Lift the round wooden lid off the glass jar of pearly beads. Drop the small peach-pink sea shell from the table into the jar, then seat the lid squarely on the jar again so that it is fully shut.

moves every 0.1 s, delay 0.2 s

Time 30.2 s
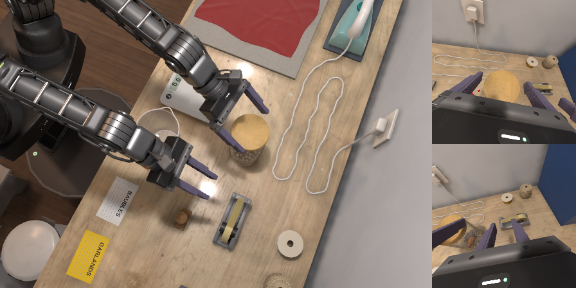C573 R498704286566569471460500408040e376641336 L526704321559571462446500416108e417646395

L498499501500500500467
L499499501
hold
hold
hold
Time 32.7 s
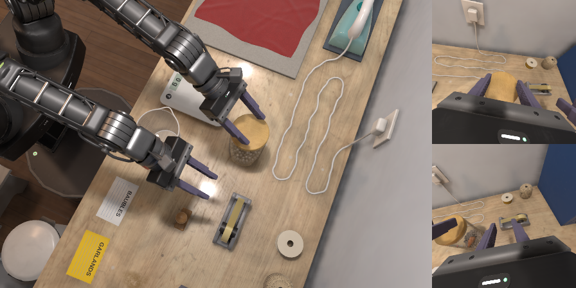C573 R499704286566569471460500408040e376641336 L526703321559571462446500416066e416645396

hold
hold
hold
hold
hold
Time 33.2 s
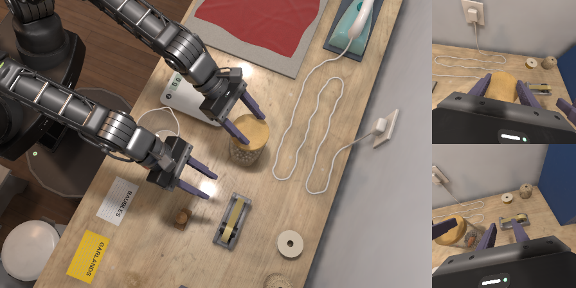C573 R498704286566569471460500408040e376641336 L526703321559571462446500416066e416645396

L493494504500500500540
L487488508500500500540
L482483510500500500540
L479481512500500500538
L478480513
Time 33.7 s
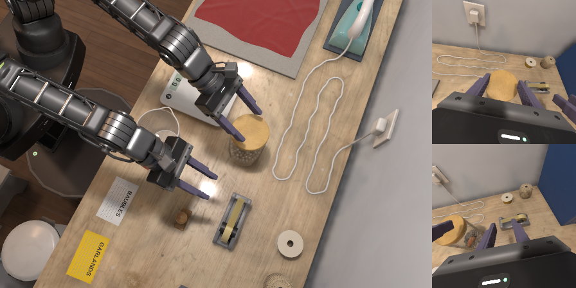C573 R498704286566569471460500408040e376641336 L521698324559571462446500416081e412641399

L479481514
L483485511
L489490507
L494495503
L497498501
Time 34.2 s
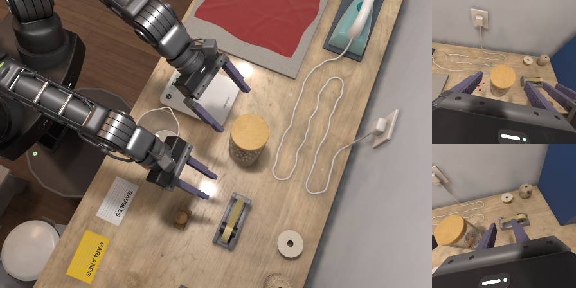C573 R498704286566569471460500408040e376641336 L512690330560571462446500416110e404634407

hold
hold
hold
hold
hold
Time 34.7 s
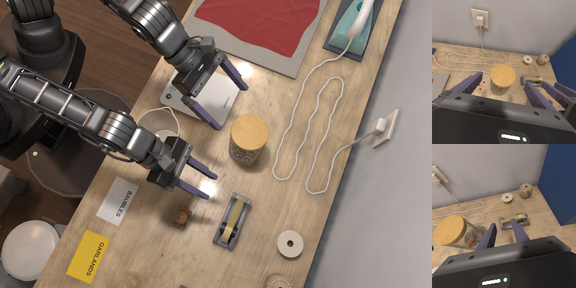C573 R498704286566569471460500408040e376641336 L512689330559571462446500416110e404634408

hold
hold
hold
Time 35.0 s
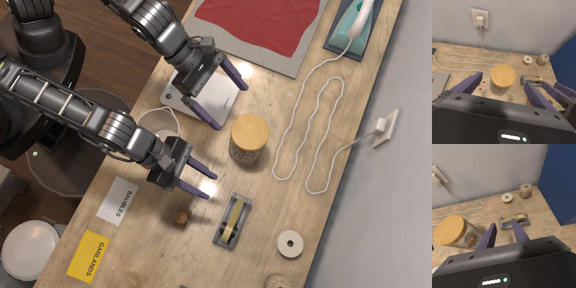C573 R498704286566569471460500408040e376641336 L512689330559571462446500416110e404634408

hold
hold
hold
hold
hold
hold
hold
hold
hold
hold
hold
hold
L498499499
hold
L499499500
done
